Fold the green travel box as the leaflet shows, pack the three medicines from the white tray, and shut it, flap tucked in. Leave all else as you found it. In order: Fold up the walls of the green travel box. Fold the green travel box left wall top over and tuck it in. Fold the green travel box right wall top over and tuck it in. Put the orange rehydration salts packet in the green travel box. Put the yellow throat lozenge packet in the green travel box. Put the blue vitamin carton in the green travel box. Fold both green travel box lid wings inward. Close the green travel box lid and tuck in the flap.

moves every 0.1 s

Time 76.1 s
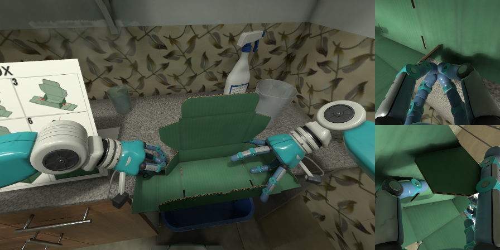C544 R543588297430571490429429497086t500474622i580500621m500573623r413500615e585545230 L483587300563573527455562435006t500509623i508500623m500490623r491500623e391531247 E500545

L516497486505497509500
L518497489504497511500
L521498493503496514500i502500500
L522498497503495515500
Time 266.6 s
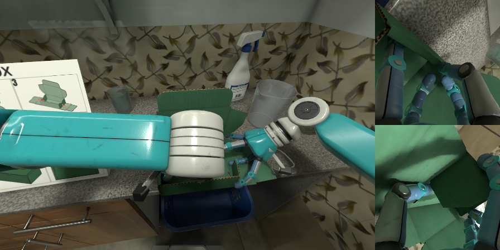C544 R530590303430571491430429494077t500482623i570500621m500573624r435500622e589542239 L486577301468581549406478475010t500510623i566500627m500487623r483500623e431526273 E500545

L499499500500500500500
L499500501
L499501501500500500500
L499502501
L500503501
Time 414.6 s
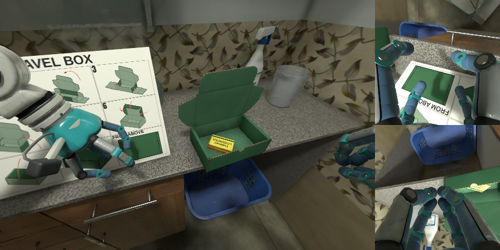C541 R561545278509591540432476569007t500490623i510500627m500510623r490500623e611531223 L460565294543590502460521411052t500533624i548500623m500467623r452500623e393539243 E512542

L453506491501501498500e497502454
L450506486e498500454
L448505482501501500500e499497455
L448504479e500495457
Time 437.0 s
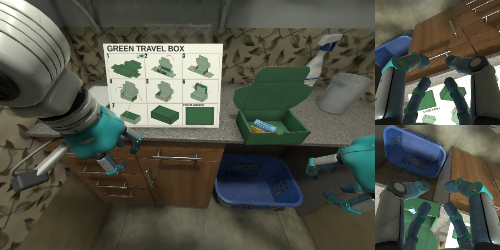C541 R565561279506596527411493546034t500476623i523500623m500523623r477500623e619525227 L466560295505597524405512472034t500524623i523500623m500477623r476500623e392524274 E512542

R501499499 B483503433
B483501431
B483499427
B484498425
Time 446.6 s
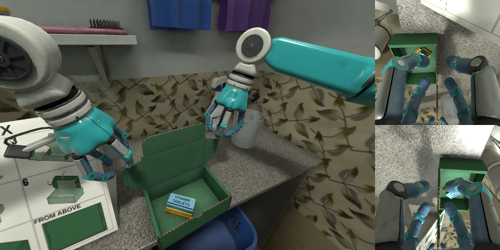C529 R524554336474596495473487404034t500476623i523500623m500523623r477500623e594515294 L465554303519596518406513531034t500524623i523500623m500477623r476500623e392512257 E488530

R495515498 L502516505
R494518498 L503520505
R495517499 L503519504
R498510498 L502511501
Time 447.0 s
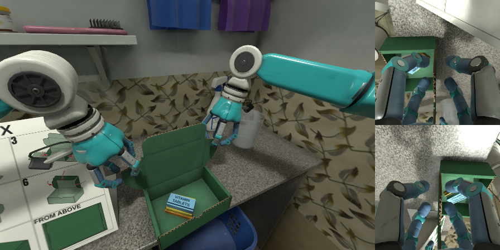C529 R521563335474596494474487404034t500476623i523500623m500523623r477500623e592517293 L466563306519596518406513531034t500524623i523500623m500477623r476500623e395516256 E488530

hold
L500499499
hold
hold
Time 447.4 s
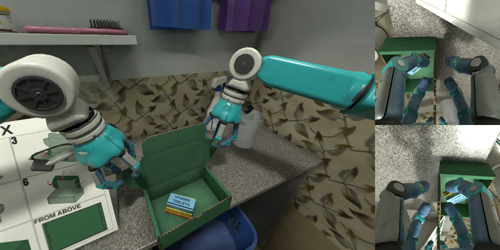C529 R521563335474596495474487404034t500476623i523500623m500523623r477500623e592518292 L466563306519596518406513531034t500524623i523500623m500477623r476500623e395516256 E488530

hold
hold
R500498500
hold
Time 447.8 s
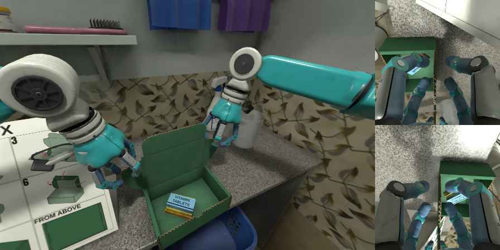C529 R521563335474596495473488404034t500476623i523500623m500523623r477500623e592518293 L466563306519596518406513531034t500524623i523500623m500477623r476500623e395516256 E488530

R500498499
hold
hold
Rt500505500i495500500m500495500r505500500 Lt500495500i496500500m500505500r504500500
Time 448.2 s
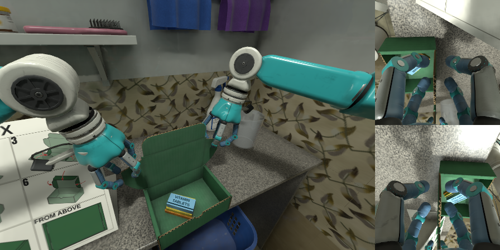C529 R521563335474596495474488404034t500476623i523500623m500523623r477500623e592518293 L466563306519596518406513531034t500524623i523500623m500477623r476500623e395516256 E488530

hold
Rt500505500i495500500 Lt500495500i496500500m500506500r505500500
Rt500505500i494500500m500495500r505500500 Lt500495500i495500500m500506500r505500500
Rt500505500i494500500m500495500r505500500 Lt500495500i495500500m500506500r505500500
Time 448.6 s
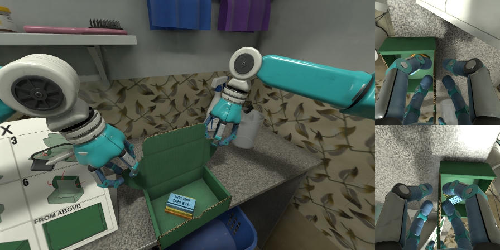C529 R521563335474596495473488404023t500482623i518500623m500518623r482500623e592518293 L466563306519596518406513531023t500518623i519500623m500482624r481500623e395516256 E488530

Rt500505500i494500500m500495500r505500500 Lt500495500i495500500m500506500r505500500
Rt500505500i494500500m500495500r505500500 Lt500495500i495500500m500506499r505500500
Rt500505500i494500500m500495500r505500500 Lt500495500i495500500m500507499r505500500
Rt500505500i494500499m500495500r505500500 Lt500495500i495500500m500506499r505500500
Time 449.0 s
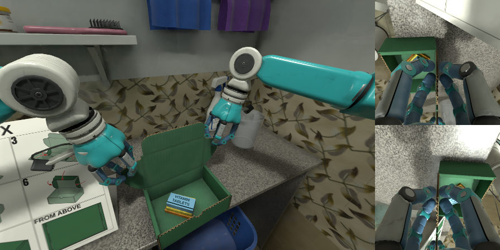C529 R522563335474596495473488404010t500489623i511500624m500512623r488500623e592518293 L466563306519596518406513531009t500511623i513500623m500489623r487500623e395516256 E488530

Rt500505500i493500499m500494500r505500500 Lt500495500i495500500m500506500r505500500
Rt500502500i498500499m500494500r506500500 Li495500500m500501500r505500500
Rt500500499m500496499r501500499 Lt500500499i495500500r506500500
Rt500512492i481500488m500483489r517500489 Lt500497499i498500499m500504498r502500499
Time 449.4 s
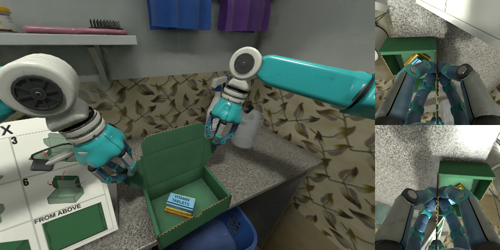C529 R522563335474596495473488404006t500490624i510500624m500509624r490500624e592518293 L466563306519596518406513531007t500510624i510500624m500489624r491500624e395516256 E488530

Rt500523483i467500473m500470474r531500474 Lt500486492i482500488m500521487r518500488
Rt500530476i461500461m500463461r538500462 Lt500475483i469500473m500535472r531500473
Rt500528477i463500462m500464463 Lt500470474i462500461m500540459r537500461
Rt500527478 Lt500472476i464500464m500539461r536500464
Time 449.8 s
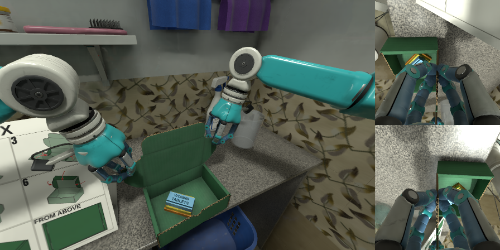C529 R521563335474596494474487404000t500493622i507500622m500507622r492500622e592518293 L466563306519596518406513531001t500507622i507500622m500492623r493500622e395516256 E488530

Lr536500464
hold
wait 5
R502499497500508501500 L501499500500495500500
R503499495500516501500 L503499501501489499500
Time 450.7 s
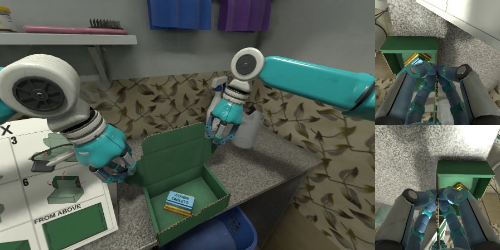C529 R522563335473596497466487407000t500493622i507500622m500507622r492500622e593518292 L466564306519596519404513526001t500507622i507500622m500492623r493500622e395516256 E488530

R503498495499518501500 L504499500501487499500
R503498494499518501500e504510490 L503499500501487499500
R502499494500518501500 L503499501500487499500
R502500494500519501500 L503499502500486499500
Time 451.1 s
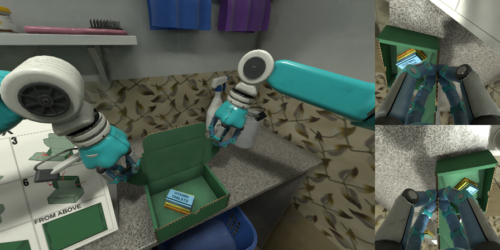C529 R523563333471596504441486420001t500493622i507500622m500507622r492500622e595523288 L467564307516596524401515507001t500507622i507500622m500492623r493500622e397519256 E488530

R502499495499519501500 L504499502501486499500
R501499495499518501500 L504499501501487499500
R500499494500518501500 L504499501500487499500
R500499494500519501500 L504499502500487499500
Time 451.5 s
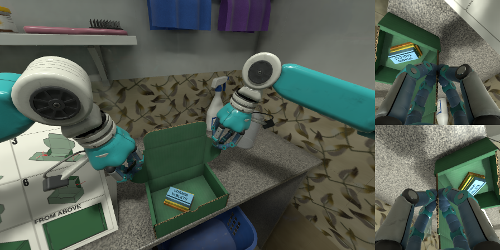C529 R524563331472595510424484437001t500493622i507500622m500507622r492500622e596526284 L469564308513595527402517489001t500507622i507500622m500492623r493500622e400522255 E488530

R500499494500519501500 L504499503501487499500
R500499495500518501500 L504499502501487499500
R500499495500518501500 L504499502500487499500
R499499495500519501500 L504499502500486500500
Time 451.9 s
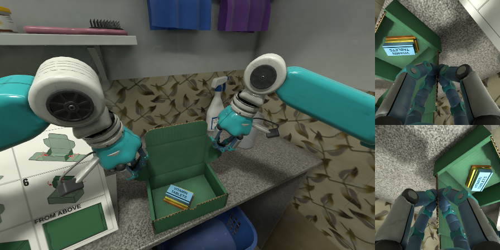C529 R524563329474595518408482464001t500493622i507500622m500507622r492500622e596530280 L470564310509595530407519468001t500507622i507500622m500492623r493500622e404524255 E488530

R499499495500519502500 L504499502501486500500
R499499495500519502500e492512489 L505500503502487499500
R498500494501518501500 L504500503501487499500
R497500495501518501500 L504500502501487500500
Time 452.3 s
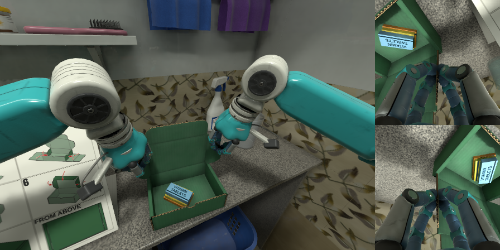C529 R523564328477594525403480488001t500493622i507500622m500507622r492500622e593534276 L472564311505594533415521452001t500507622i507500622m500492623r493500622e409526256 E488530

R498499495501518501500 L505499502502487500500
R498499496501519502500 L505500503502486500500
R498500495502519503500t500526479i463499463m500464462 L505500502503487499500
R498501494504518503500 L504501501505487499500
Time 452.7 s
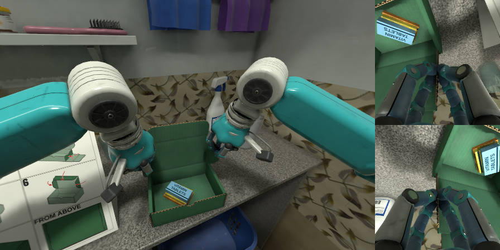C529 R522564326482593533405475518001t500493622i507500622m500507622r492500622e589538272 L475565312499593537427525436001t500507622i507500622m500492623r493500622e414528255 E488530

R497502494505517503500 L504502500506487499500
R497502493505517504500 L505503499507487500500
R498502493506518504500 L505503499507488500500
R498502493506518504500 L504503500507488499500
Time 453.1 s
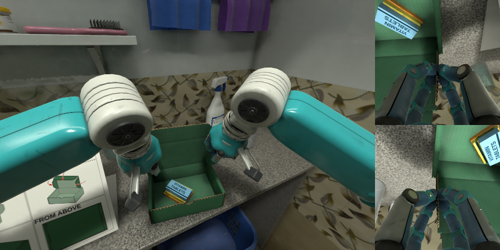C529 R520565323487589545414467539001t500493622i507500622m500507622r493500622e586543265 L477566313493589546440533427001t500507622i507500622m500492623r493500622e418532254 E488530

R497503494506517504500 L504503500507487499500
R498504494507516504500 L504504499508488500500
R500507492511511504500 L503507495512492502500
R503510489516505504500 L501510490516496503500
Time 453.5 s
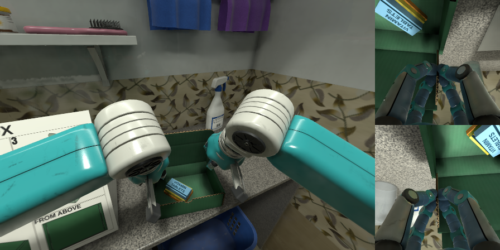C529 R519568321490580559425455549001t500493622i507500622m500507622r493500622e584547257 L479568312486580558451545426001t500507622i507500622m500492623r493500622e422535250 E488530

R504512488518501504500 L501512488518499504500
R505513489518500503500 L500513489518500505500t500473477i465499465r536499463
R505513491518499502500 L499514490517501506500
R505513492517497500500 L498513491515502507500
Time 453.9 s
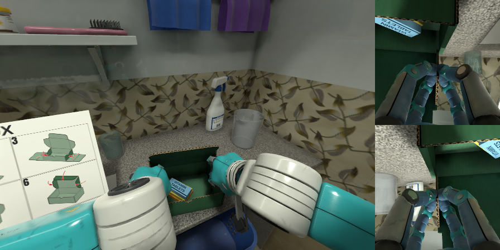C529 R520573316485561578427440533001t500493622i507500622m500507622r493500622e592549244 L480573308483561577446560440001t500507622i507500622m500492623r493500622e420539244 E488530

R506512494516494497500 L497513491513505509500
R507511495514493495500 L496511493511507510500
R505507497509495496500 L496507495507505507500
Ri464499464m500463461r536499464
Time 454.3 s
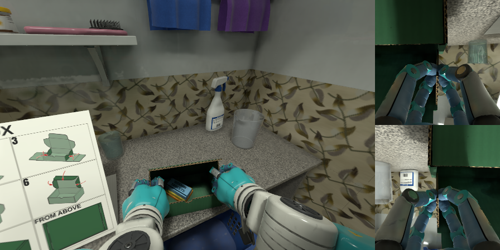C529 R521576315481548585422439517001t500493622i507500622m500507622r493500622e597548238 L479576306484548586436561454001t500507622i507500622m500492623r493500622e418540241 E488530

hold
hold
Lt500485490i479499485m500524483r522499484
Lt500499500i499500500m500501500r501500500
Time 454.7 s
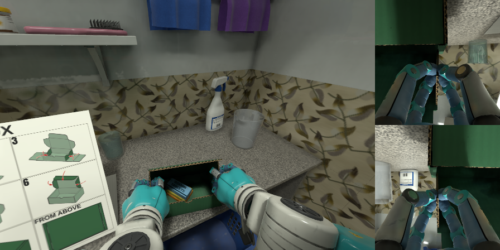C529 R521576315480548585422439516001t500493622i507500622m500507622r493500622e598548238 L479576306484548586436561454001t500507622i507500622m500492623r493500622e418540241 E488530

Lt500501500i501500500m500499500r499500500
L498501499499500502500t500503500i503500500m500498500r497500500
Lt500503499i503500499m500497499r497500499
Lt500508500i508500500m500492499r492500500
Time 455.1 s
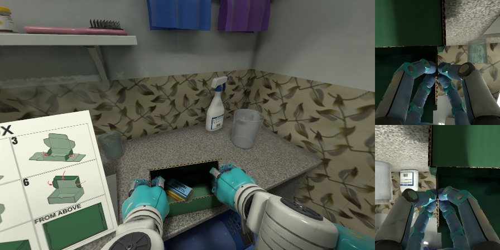C529 R522576315481548585422439517001t500493622i507500622m500507622r492500622e598548238 L479577306484548586435560454009t500510623i511500622m500488624r490500622e418540241 E488530

L498500500t500513500i513500500m500487499r488500500
Lt500510501i514500500m500487499r490500501
L500499500500500500500t500506500i507500500m500490499
Li502500500m500498500
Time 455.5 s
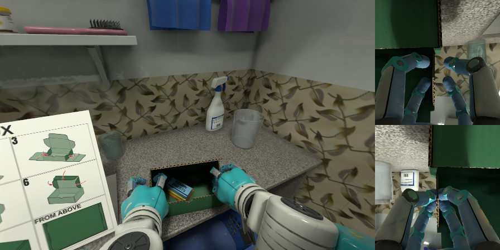C529 R522576315481548585422439517001t500493622i507500622m500507622r492500622e598548238 L478577306483548586435560453032t500521623i523500622m500476622r480500623e418540241 E488530

hold
Li498500501m500503501r499500500
L501495494
L502490485499500500500e498501498
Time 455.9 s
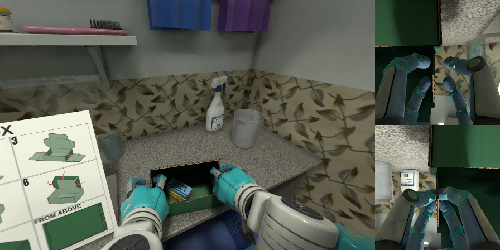C529 R522576315481548585422439517001t500493622i507500622m500507622r492500622e598548238 L479576304483549586435560453030t500522623i522500623m500478623r479500623e418541241 E488530

L499487480496500499500e493500497
R501500500 L492486481492500498500
L485487483487499497500
L480488485484499497500
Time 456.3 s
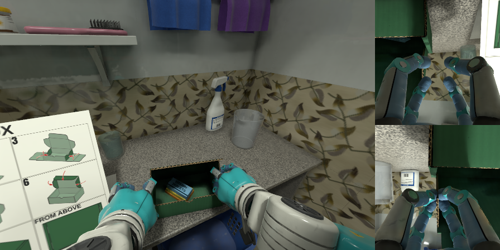C529 R522576315481548585422439517001t500493622i507500622m500507622r492500622e598548238 L474571296485562577437554444030t500522623i521500623m500478623r479500623e412540239 E488530

Rt500525480i463499464m500463460r536499464 L480485492483499496500
Ri463499464r536499464 L483482502482499496500
Ri463499464r536499464 L487478514482499496500
Ri463499464r536499464 L491474525482499496500
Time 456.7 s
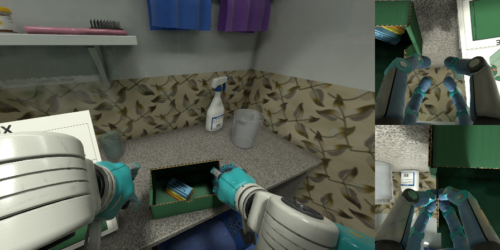C529 R522576315481548585422440517001t500493622i507500622m500507622r492500622e598548238 L467563298488581557441541430030t500522623i521500623m500478623r479500623e407537241 E488530

Ri463499464r536499464 L493471531482499496500e506480532
Ri463499464r536499463 L493470533482499496500
Ri463499464r536499463 L496472531481499495500
Ri464499464r536499463 L501477528481500495500e512472533
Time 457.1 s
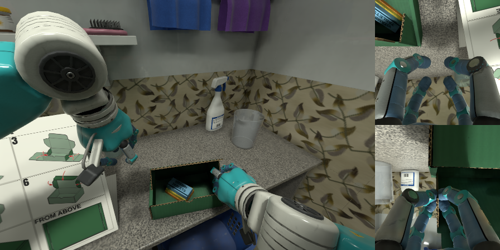C529 R522576315481549585422440517001t500493622i507500622m500507622r492500622e598548238 L465552312493595532444523420030t500522623i521500623m500478623r479500623e411528255 E488530

Ri464499464m500463459r536499463 L510483524482500496500e513466535
Ri463499464r536499463 L522492518482499496500e519466533
Ri464499464r536499463 L534499513483499496500e527470529
Ri464499464r536499463 L539501511486499496500e535477522
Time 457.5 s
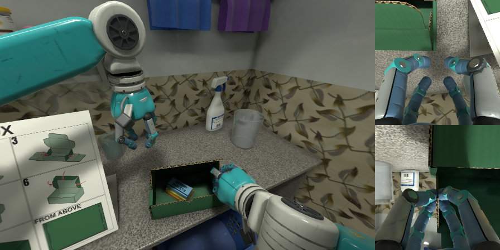C529 R522576315481548585422440517001t500493622i507500622m500507622r492500622e598548238 L476550319498600506445504416030t500522623i521500623m500478623r479500623e420513270 E488530

Ri464499464r536499463 L542502510491499497500
Ri464499464r536499463 L546504508
Ri464499464r536499463 L537503505
Ri464499464r536499463 L517500502500500500500
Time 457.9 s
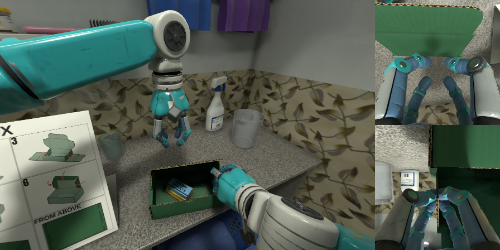C529 R522576315481548585422439517001t500493622i507500622m500507622r492500622e598548238 L493551321500600500446500416030t500522623i521500623m500478623r479500623e437507274 E488530

Ri464499464r536499463
Ri464499464r536499463 L499499500
Ri464499464r536499463
Ri464499464r536499463 Lt500521501i510500500m500489501r489500501
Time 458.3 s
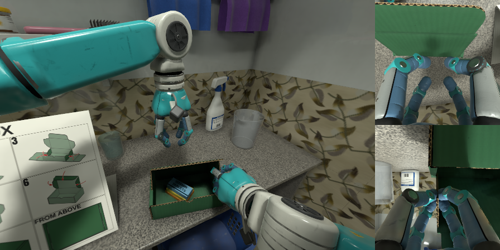C529 R522576315481548585422440517001t500493622i507500622m500507622r492500622e598548238 L493551322500600500446500416030t500522623i521500623m500478623r478500623e438507274 E488530

Ri464499464r536499463 Lt500529503i518500504m500482504r482500504
Ri464499464r536499463 Lt500530501i519500503m500482503r482500503
Ri464498464r536499463 Lt500524499i519500502m500481502r481500502
Ri464498464r536499463 Lt500518498i519500500m500481500r481500500
